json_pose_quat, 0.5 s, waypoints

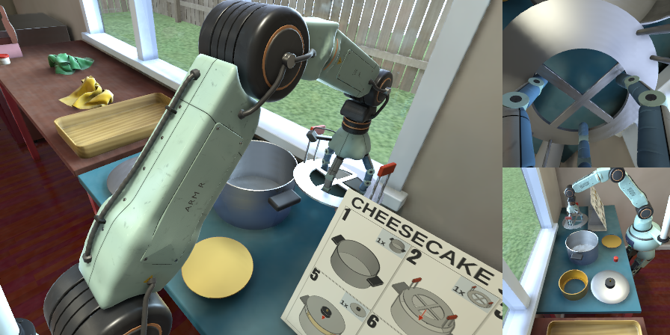R 515 -188 188, 0 -1 -100, 97 -26 0, 112, tips 0 -71 148, 55 26 149, -54 25 150. Base. Camera -126 -226 646, 74 33 -59, 45 -89 6
{"arm": {"position": [0.515, -0.188, 0.188], "rotation": [0.003, 0.793, 0.609, -0.001], "gripper": 0.112, "thumb": [0.000, -0.071, 0.148], "index": [0.055, 0.026, 0.149], "middle": [-0.054, 0.025, 0.150]}, "base": [0.000, 0.000, 0.000]}

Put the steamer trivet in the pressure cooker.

{"arm": {"position": [0.486, -0.073, 0.211], "rotation": [0.000, 0.792, 0.611, -0.002], "gripper": 0.142, "thumb": [0.000, -0.089, 0.142], "index": [0.076, 0.039, 0.142], "middle": [-0.076, 0.040, 0.143]}}
